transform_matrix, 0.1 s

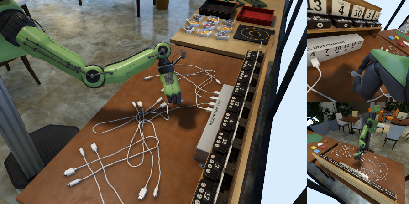R 467 -671 876, 19 -12 -97, -56 -83 -1, 0, tips 18 35 106, 19 55 108, 7 45 63, -11 43 55. Base. Camera -99 -1191 1536, 49 58 -65, 77 -64 1
matrix: 0.804 -0.563 0.192 0.467 -0.550 -0.826 -0.120 -0.671 0.226 -0.009 -0.974 0.876; gripper: 0.000; thumb: 0.018 0.035 0.106; index: 0.019 0.055 0.108; middle: 0.007 0.045 0.063; ring: -0.011 0.043 0.055
base: 0.000 0.000 0.000

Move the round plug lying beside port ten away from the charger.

matrix: 0.803 -0.564 0.191 0.467 -0.551 -0.826 -0.121 -0.671 0.226 -0.009 -0.974 0.877; thumb: 0.020 0.053 0.095; index: 0.022 0.039 0.096
